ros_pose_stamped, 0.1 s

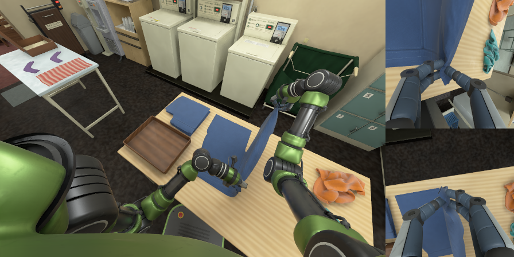R 697 -298 1093, 28 -19 -94, -41 -91 6, 0, tips 0 -14 143, 12 0 145, -12 1 145. L 303 -153 964, 2 -56 -83, -28 -80 53, 0, tips 0 -2 143, 12 -18 146, -12 -19 145. Base. Head 14 54. Camera 115 7 1604, 56 15 -82, 25 -97 -1
right_pose: {position: {x: 0.6970, y: -0.2983, z: 1.0933}, orientation: {x: 0.965, y: -0.200, z: 0.160, w: 0.063}}
right_gripper: {position: 0.0000}
right_thumb: {thumb_x: 0.0000, thumb_y: -0.0137, thumb_z: 0.1434}
right_index: {index_x: 0.0115, index_y: 0.0005, index_z: 0.1452}
right_middle: {middle_x: -0.0115, middle_y: 0.0007, middle_z: 0.1452}
left_pose: {position: {x: 0.3034, y: -0.1533, z: 0.9640}, orientation: {x: 0.947, y: -0.135, z: 0.052, w: 0.288}}
left_gripper: {position: 0.0000}
left_thumb: {thumb_x: 0.0000, thumb_y: -0.0016, thumb_z: 0.1427}
left_index: {index_x: 0.0115, index_y: -0.0183, index_z: 0.1459}
left_middle: {middle_x: -0.0115, middle_y: -0.0189, middle_z: 0.1454}
base: {forward: 0.0000, left: 0.0000, turn_left: 0.000}
head: {pan: 0.249, tilt: 0.950}

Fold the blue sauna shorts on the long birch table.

right_pose: {position: {x: 0.6973, y: -0.2984, z: 1.0934}, orientation: {x: 0.964, y: -0.201, z: 0.160, w: 0.063}}
right_thumb: {thumb_x: 0.0000, thumb_y: 0.0047, thumb_z: 0.1347}
right_index: {index_x: 0.0115, index_y: -0.0131, index_z: 0.1375}
right_middle: {middle_x: -0.0115, middle_y: -0.0141, middle_z: 0.1372}
left_pose: {position: {x: 0.3030, y: -0.1531, z: 0.9637}, orientation: {x: 0.947, y: -0.135, z: 0.052, w: 0.288}}
left_thumb: {thumb_x: 0.0000, thumb_y: -0.0169, thumb_z: 0.1326}
left_index: {index_x: 0.0115, index_y: -0.0025, index_z: 0.1405}
left_middle: {middle_x: -0.0115, middle_y: -0.0058, middle_z: 0.1411}
base: {forward: 0.0001, left: 0.0000, turn_left: 0.000}
head: {pan: 0.251, tilt: 0.950}
